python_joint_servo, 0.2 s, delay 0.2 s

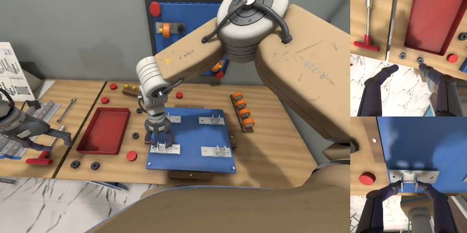R joints 107 -12 -124 86 -49 31 -62, 303 -12 68, -24 4 -97, -29 -96 4, 23, tips 0 -19 144, 0 21 145. L joints 111 49 -105 118 -84 12 -113, 347 320 154, 0 0 -100, 0 -100 0, 45, tips 0 31 146, 0 -30 146. Torso joints 515. Base. Camera 92 -16 554, 56 -14 -81, -25 -97 0
right.servo_j([1.859, -0.201, -2.162, 1.504, -0.853, 0.538, -1.083])
right.gripper.move(0.023)
right.move_thumb(0.000, -0.019, 0.144)
right.move_index(0.000, 0.021, 0.145)
left.servo_j([1.944, 0.856, -1.841, 2.053, -1.467, 0.203, -1.965])
left.gripper.move(0.045)
left.move_thumb(0.000, 0.031, 0.146)
left.move_index(0.000, -0.030, 0.146)
torso.move(0.515)
base.move(0.000, 0.000, 0.000)

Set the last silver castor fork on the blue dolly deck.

right.servo_j([1.820, -0.199, -2.150, 1.482, -0.885, 0.513, -1.112])
right.gripper.move(0.008)
right.move_thumb(0.000, 0.019, 0.120)
right.move_index(0.000, -0.034, 0.101)
left.servo_j([1.939, 0.856, -1.843, 2.052, -1.464, 0.198, -1.966])
left.move_thumb(0.000, 0.032, 0.146)
torso.move(0.517)
